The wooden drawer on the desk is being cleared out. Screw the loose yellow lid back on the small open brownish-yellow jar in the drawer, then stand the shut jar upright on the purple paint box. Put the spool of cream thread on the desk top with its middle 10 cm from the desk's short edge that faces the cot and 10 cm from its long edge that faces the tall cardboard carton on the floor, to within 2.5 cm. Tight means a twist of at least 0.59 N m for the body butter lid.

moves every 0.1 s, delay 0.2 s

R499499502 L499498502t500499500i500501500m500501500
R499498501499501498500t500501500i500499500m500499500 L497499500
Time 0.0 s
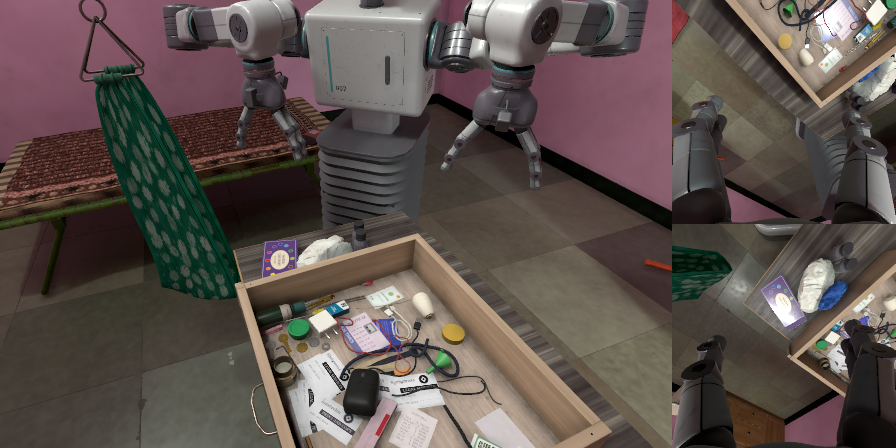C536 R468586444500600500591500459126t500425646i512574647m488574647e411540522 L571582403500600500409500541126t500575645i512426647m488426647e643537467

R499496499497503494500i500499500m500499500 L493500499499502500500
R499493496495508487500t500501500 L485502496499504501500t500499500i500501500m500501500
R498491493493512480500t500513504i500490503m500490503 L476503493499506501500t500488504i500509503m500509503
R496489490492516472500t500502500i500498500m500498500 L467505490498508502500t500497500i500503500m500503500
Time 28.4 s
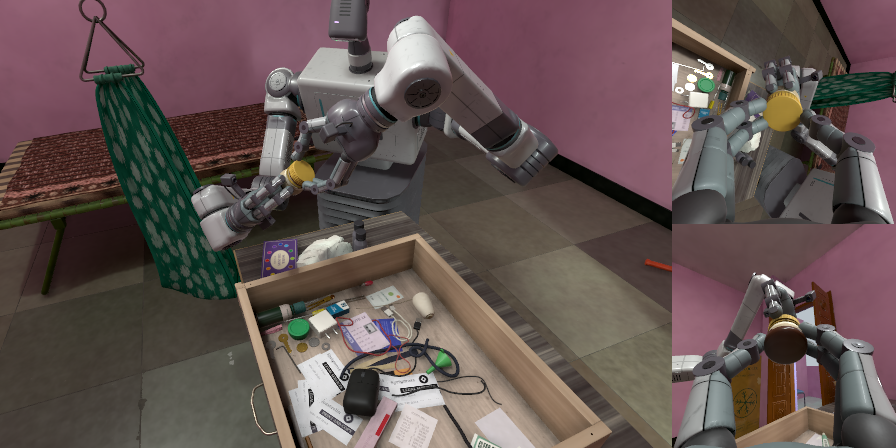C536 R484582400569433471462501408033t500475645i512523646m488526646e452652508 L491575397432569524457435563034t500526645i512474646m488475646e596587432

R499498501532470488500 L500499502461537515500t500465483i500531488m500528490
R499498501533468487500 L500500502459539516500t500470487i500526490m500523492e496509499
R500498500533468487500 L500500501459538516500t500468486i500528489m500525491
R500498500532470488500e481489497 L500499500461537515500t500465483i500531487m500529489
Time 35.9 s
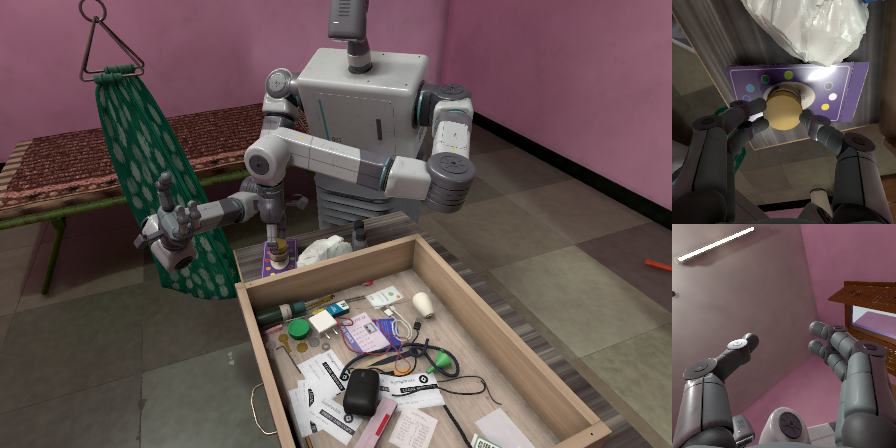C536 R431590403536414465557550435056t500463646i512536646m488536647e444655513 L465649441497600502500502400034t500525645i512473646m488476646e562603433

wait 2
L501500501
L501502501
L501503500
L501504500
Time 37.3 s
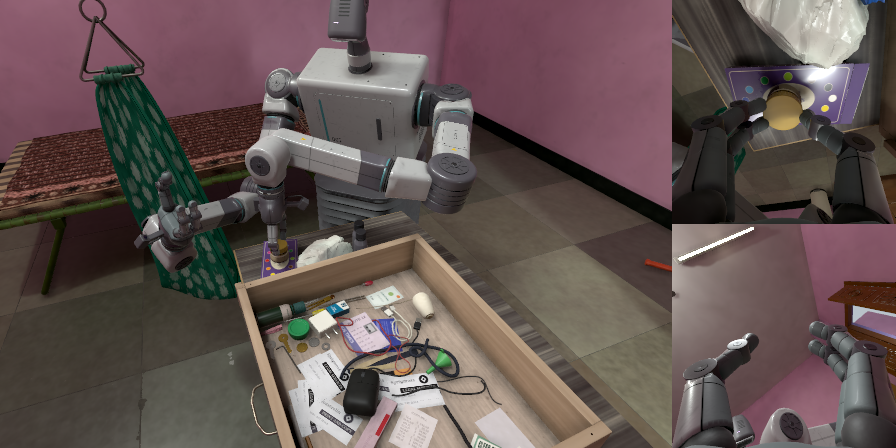C536 R431590403536414465557550435056t500463646i512536646m488536647e444655513 L465650441497600502500502400034t500525645i512474646m488476646e563604433

Lt500501500i500499500m500499500
Lt500501500i500499500m500499500
Lt500501500i500498500m500498500
Lt500502500i500498500m500498500
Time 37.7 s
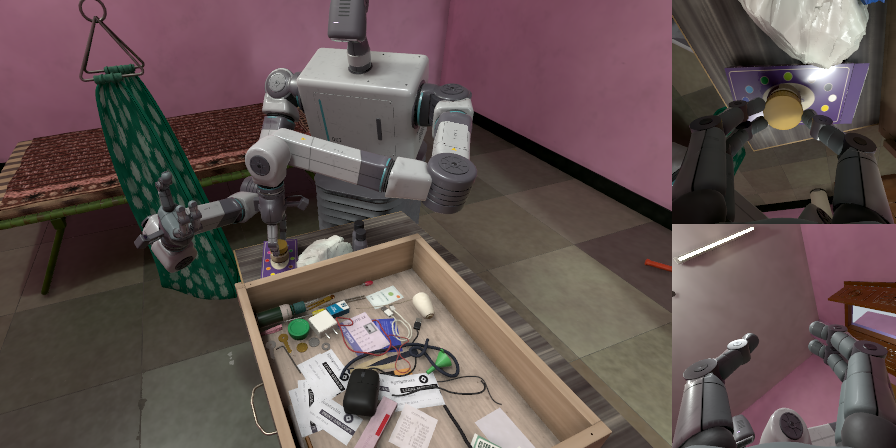C536 R431590403536414465557550435056t500463646i512536646m488536647e444655513 L465650441497600502500502400039t500529645i512471647m488474647e563603433

Lt500508500i500492500m500490500
Lt500509500m500490500
Lt500506500i500495500m500493500
hold
hold
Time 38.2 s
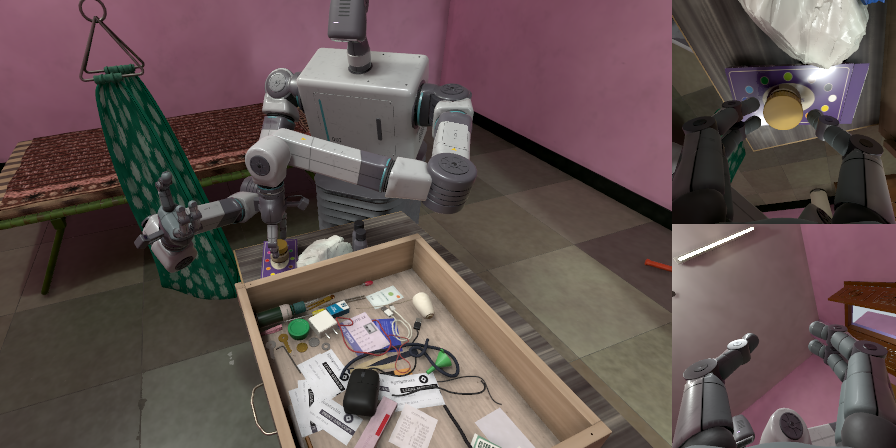C536 R431590403536414465557550435056t500463646i512536646m488536647e444655513 L465650441497600502500502400054t500536645i512465647m488465647e563603433

hold
L500495500
L500489500t500501500i500499500m500499500
L501478501
L502469501t500502500i500498500m500498500
L507462497500499499500t500502500i500498500m500498500
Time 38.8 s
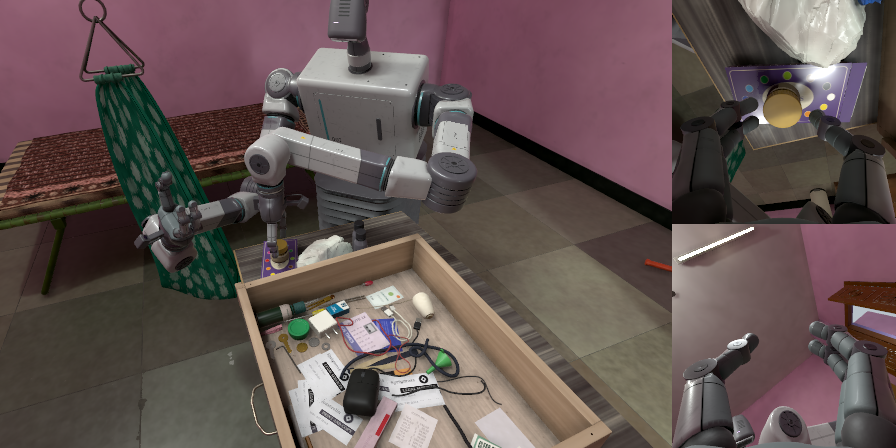C536 R431590403536414465557550435056t500463646i512536646m488536647e444655513 L465648441497600502500502400056t500537645i512464647m488464647e562603433

L515459492t500503500i500497500m500497500e508476497
L528465485501497498500e522468495
L540473479501496497500t500502500i500498500m500498500e534469494
L550484474501494496500t500502500i500498500m500498500e541482495
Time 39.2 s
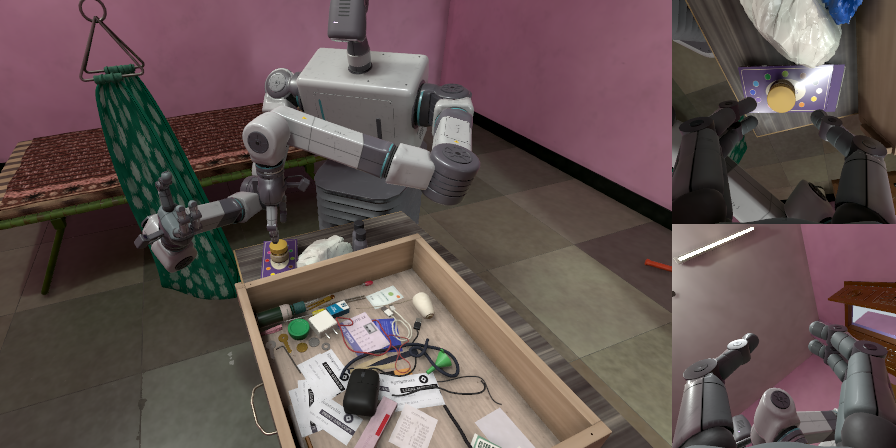C536 R431590403536414465557550435056t500463646i512536646m488536647e444655513 L468634440498600502501502400060t500539645i512462647m488462647e563596432

L557490469500493496500t500503500i500497500m500497500e547483498
L558493468500493496500e548486501
L557494470500494496500t500502500i500498500m500498500e544492503
L556499471501494495500i500498500m500498500e539502504
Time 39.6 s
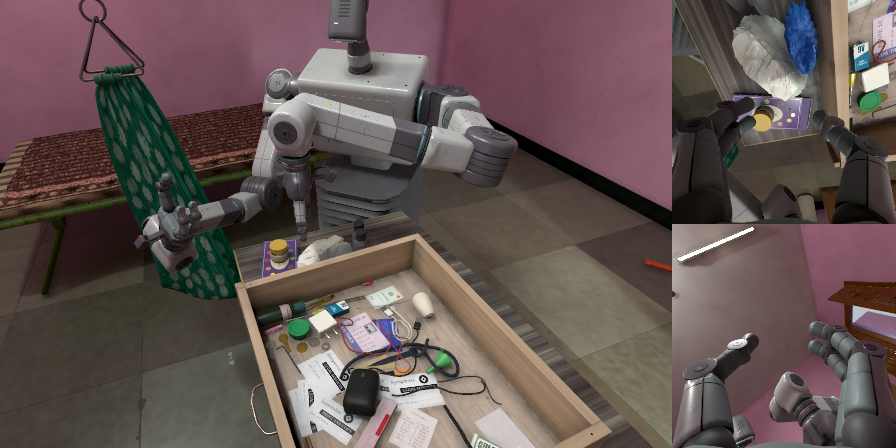C536 R431590403536414465557550435056t500463646i512536646m488536647e444655513 L487627429502600503509503400065t500542645i512459647m488459647e581586431

L554501471501494495500t500502500i500498500m500498500e537503506
L553504471500494495500
L553507472500494495500t500502500i500498500m500498500
L552508472500494496500
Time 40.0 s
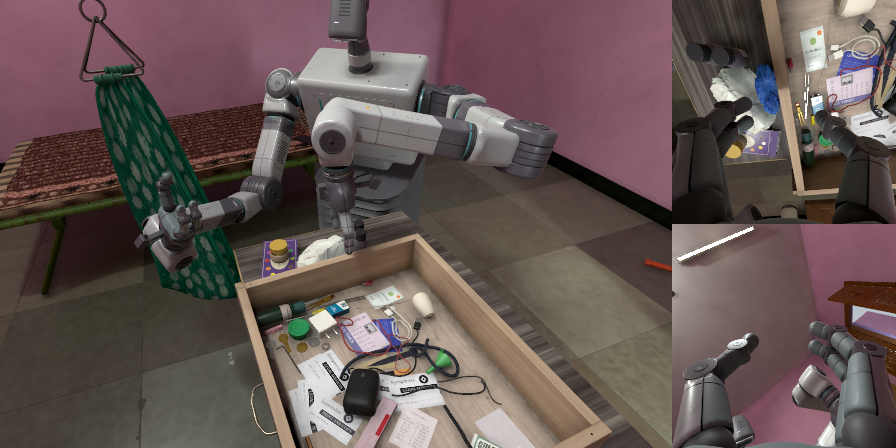C536 R431590403536414465557550435056t500463646i512536646m488536647e444655513 L510626416507600505518503402070t500544645i512457647m488457647e599584433

L550508473499495496500t500502500i500498500m500498500
L547507475499495496500e524502509
L539506479499496496500
L527502485499497497500
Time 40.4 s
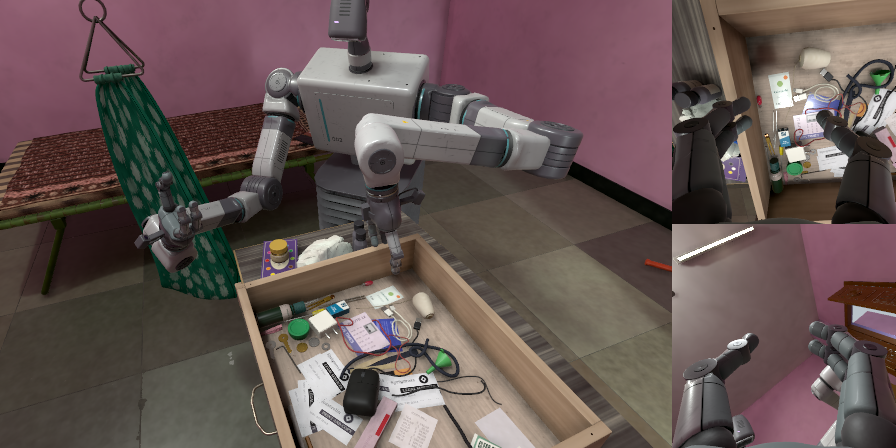C536 R431590403536414465557550435056t500463646i512536646m488536647e444655513 L531630405512599505526502403073t500546645i512455647m488455647e613587437

L517502491500498498500
L508500497
L503499500
hold
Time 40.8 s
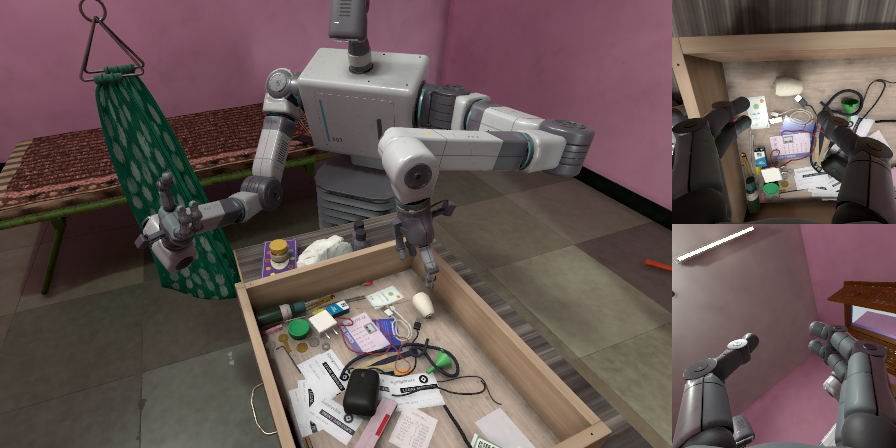C536 R431590403536414465557550435056t500463646i512536646m488536647e444655513 L544632397516599506530500405075t500547645i512455647m488455647e620587439

hold
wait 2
L498498502
L497498502
hold
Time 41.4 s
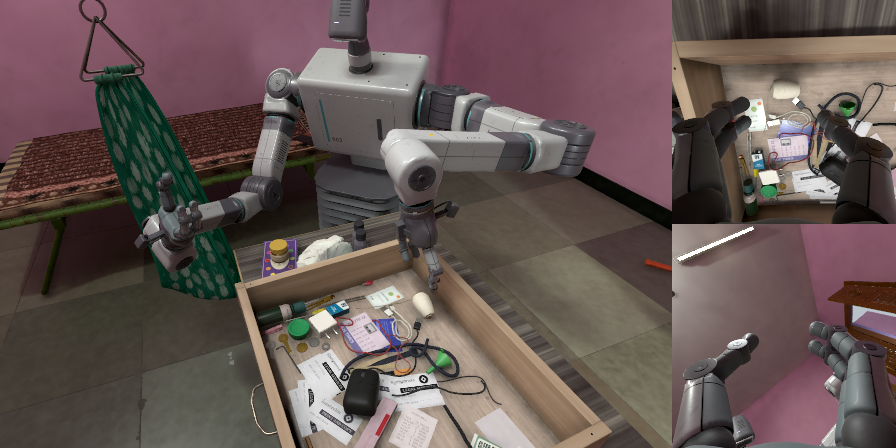C536 R431590403536414465557550435056t500463646i512536646m488536647e444655513 L545632397516599506531500405075t500547645i512455647m488455647e620587440

hold
hold
L501502500500499500500
L502507499
L504516499499498500500
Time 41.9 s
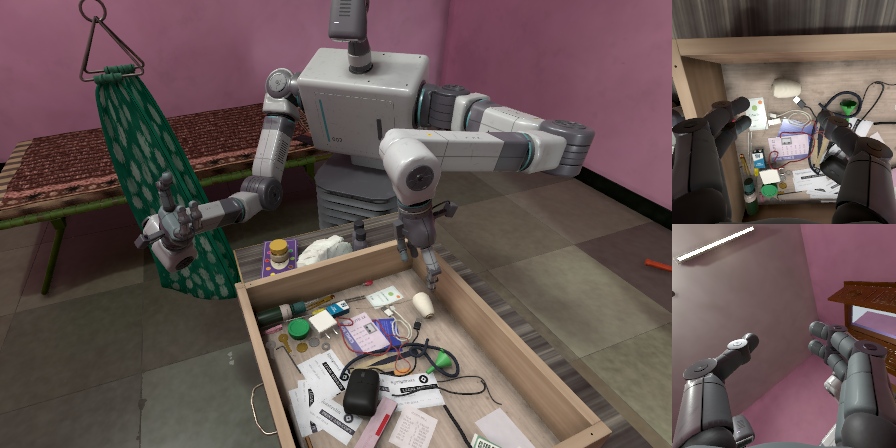C536 R431590403536414465557550435056t500463646i512536646m488536647e444655513 L544632397516599506531500405075t500547645i512455647m488455647e620587439

L505524500
L506533502
L506537502
L506535503e502510501
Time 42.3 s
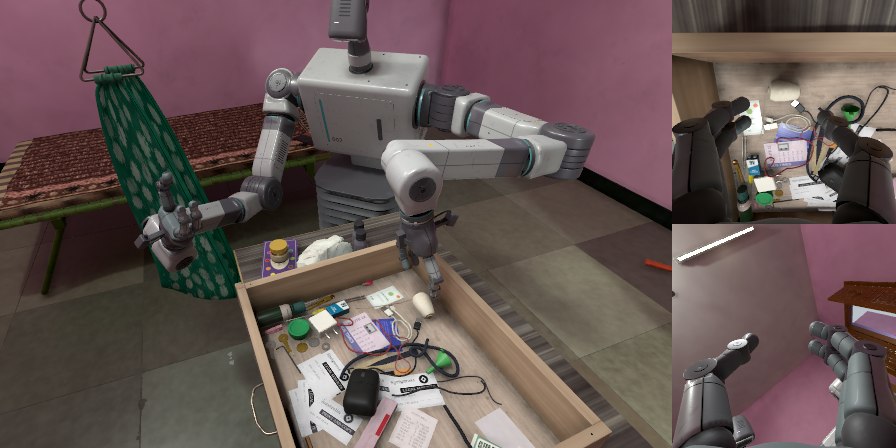C536 R431590403536414465557550435056t500463646i512536646m488536647e444655513 L545639396516599505533500405075t500547645i512455647m488455647e621590440

L505529503t500499500i500501500
L503521503t500495500i500504500m500503500
L503515503t500499500i500501500m500501500
L502510502500499500500
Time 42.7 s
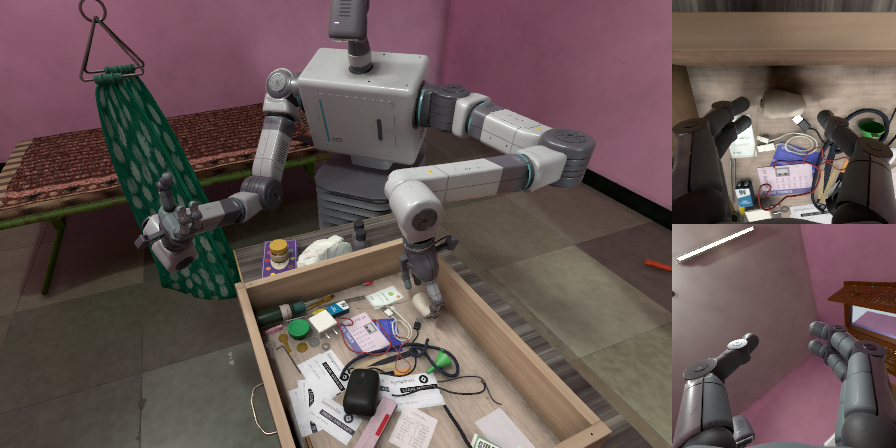C536 R431590403536414465557550435056t500463646i512536646m488536647e444655513 L548654397516599505533500405075t500547645i512455647m488455647e624594441

L501505501t500501500
L500502501
hold
hold
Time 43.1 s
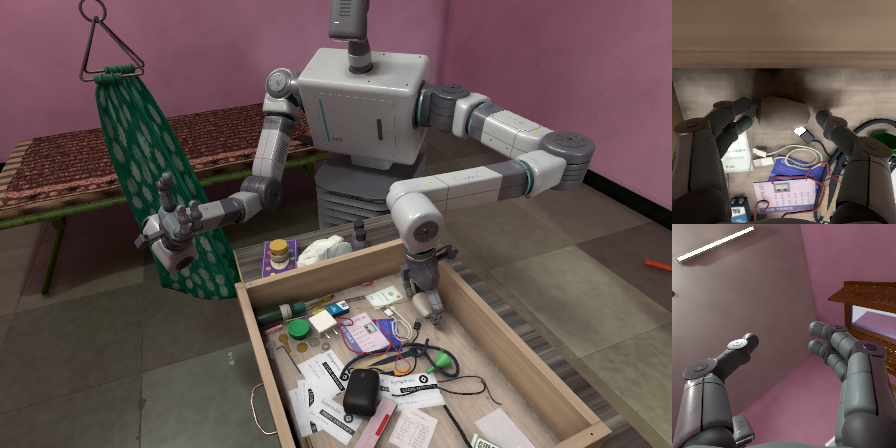C536 R431590403536414465557550435056t500463646i512536646m488536647e444655513 L549659397516599506533500406072t500545645i512456647m488456647e624596442

Lt500497500i500503500m500503500
Lt500492500i500508500m500508500
Lt500488500i500512500m500512500
Lt500488500i500512500m500512500
Lt500488500i500512500m500512500
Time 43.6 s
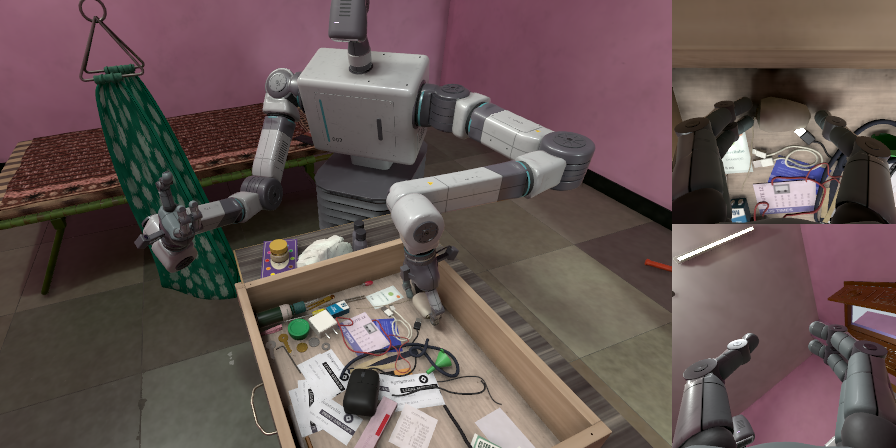C536 R431590403536414465557550435056t500463646i512536646m488536647e444655513 L549659397516599506533500406066t500542645i512459647m488459647e624596442

Lt500497499i500502499m500502499
Lt500491498i500506499m500506499
Lt500484496i500510497m500510497
Li500512498m500512498
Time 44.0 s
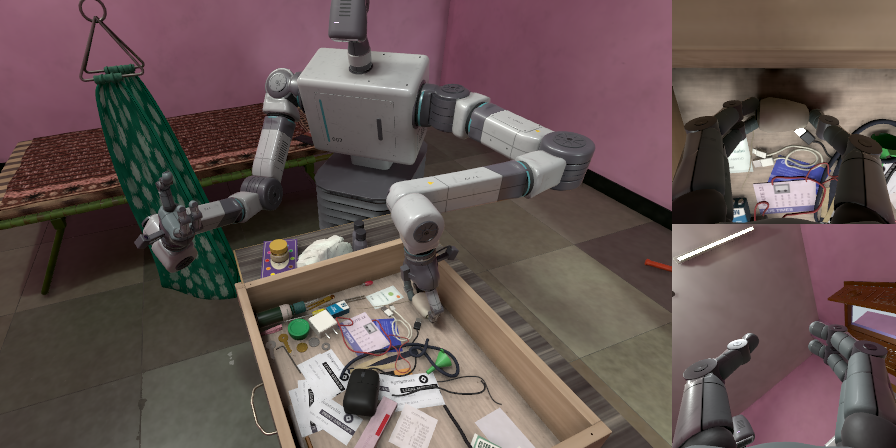C536 R431590403536414465557550435056t500463646i512536646m488536647e444655513 L549659398516599506533500406054t500536646i512465647m488466647e624596442

Lt500483496i500513497m500513497
Li500513498
hold
hold
L499493501
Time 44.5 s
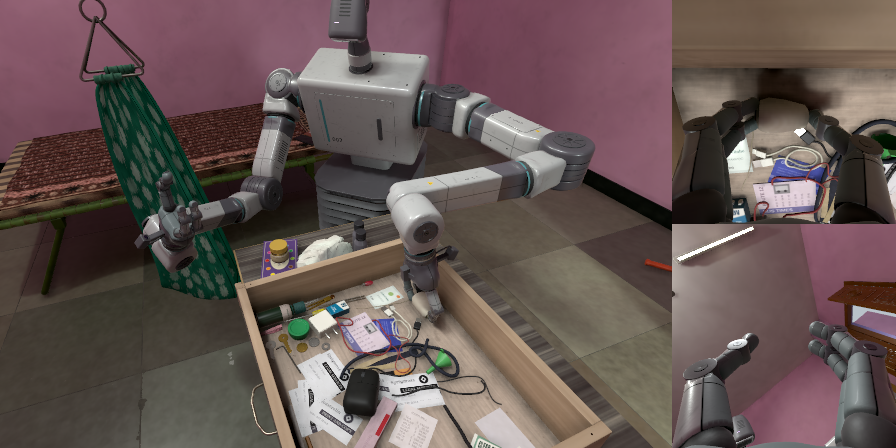C536 R431590403536414465557550435056t500463646i512536646m488536647e444655513 L549659397516599506533500406052t500535645i512466646m488466647e624596442

L499487501
L499474501
L500462502
L500447502e496483498
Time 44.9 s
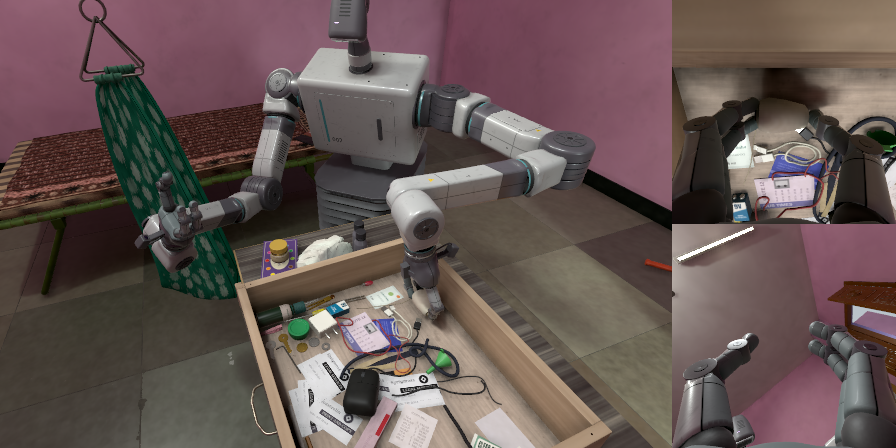C536 R431590403536414465557550435056t500463646i512536646m488536647e444655513 L549657397516599506533500406052t500535645i512466647m488466647e624596442

L500441505500499500500e494480497
L498444513501496499500e495482498
L497455526503493498500e496481499
L496471541505489497500e498480501
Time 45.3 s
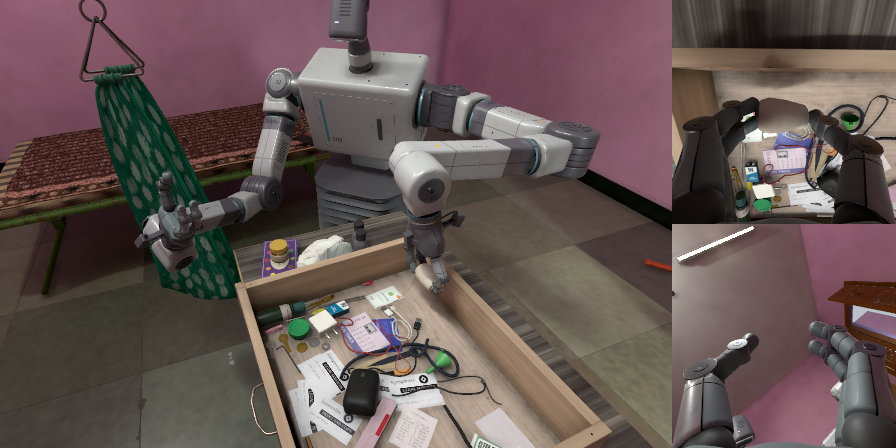C536 R431590403536414465557550435056t500463646i512536646m488536647e444655513 L549634400516599506535500407052t500535645i512466647m488466647e624588442

L495483554506484496500e503487503
L494493564507481495500e502495502
L493498567507481494500e501497501
L493500568507481493500e499497500
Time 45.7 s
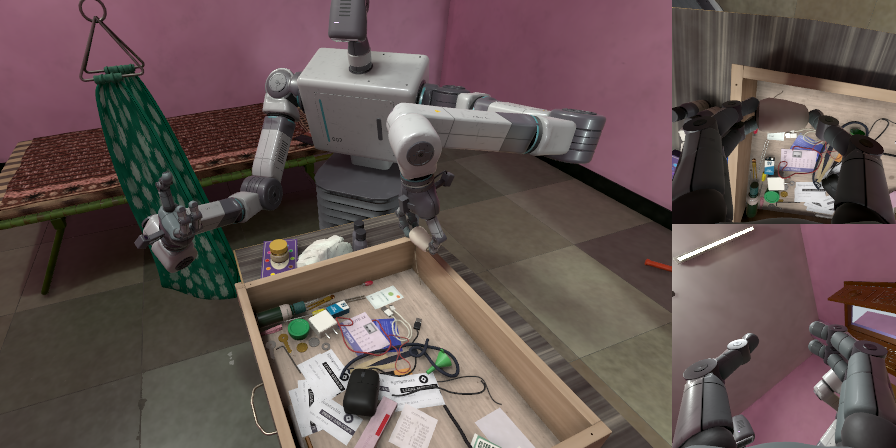C536 R431590403536414465557550435056t500463646i512536646m488536647e444655513 L547626416518597515551504414052t500535645i512466647m488466646e625583443

L493500569507480492500e497496499
L493501568507480492500e496494499
L493503567507481491500
L494511558506485492500
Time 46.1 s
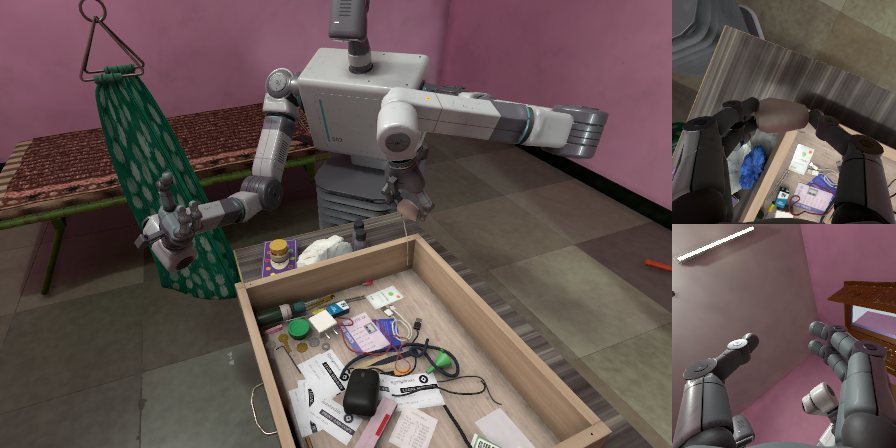C536 R431590403536414465557550435056t500463646i512536646m488536647e444655513 L545626444522593529572504431052t500535645i512466647m488466646e627581444

L495523550505488494500
L496537536503492496500
L498545525502495498500
L499548516e496518496
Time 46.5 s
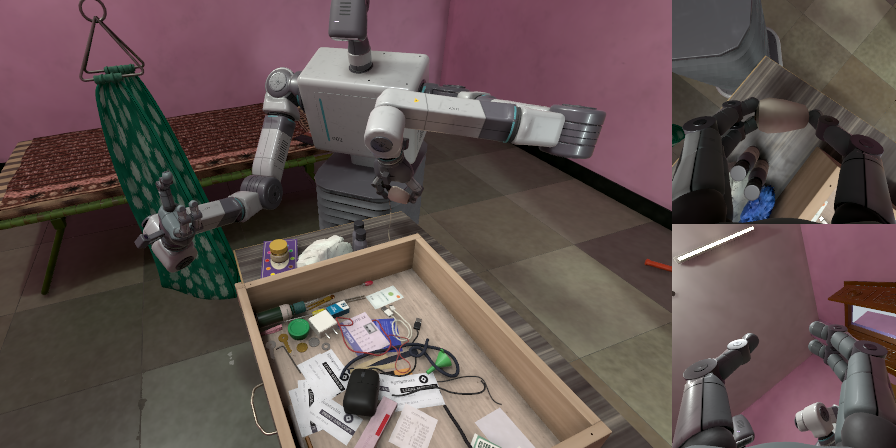C536 R431590403536414465557550435056t500463646i512536646m488536647e444654513 L543635468525588540585500448052t500535645i512466647m488466646e624582443

L499546510e496517496
L499538506e495515496
L500529504
L500517502
